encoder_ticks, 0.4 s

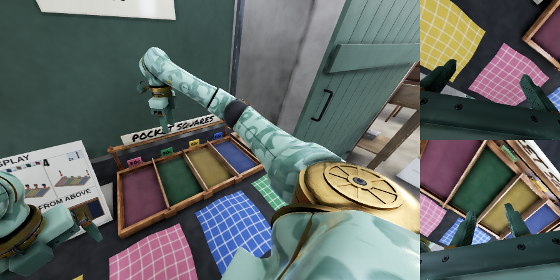R joints 93 41 -56 74 147 -162 69, 576 -334 1066, 0 -2 -100, 52 -85 2, 50. L joints 115 21 -107 107 128 -90 109, 440 53 961, 0 0 -100, 0 -100 0, 110. Torso joints 283. Base. Head -50 35. Camera 145 -67 1336, 53 -63 -57, -77 -64 0
3107,2511,1416,2888,3718,204,2829,50,3360,2286,835,3260,3504,1021,3287,110,283,0,0,2048,1478,2447

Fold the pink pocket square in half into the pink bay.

3111,2430,1435,2822,3669,199,2791,50,3360,2285,835,3259,3504,1021,3286,110,283,-3,3,2011,1479,2447
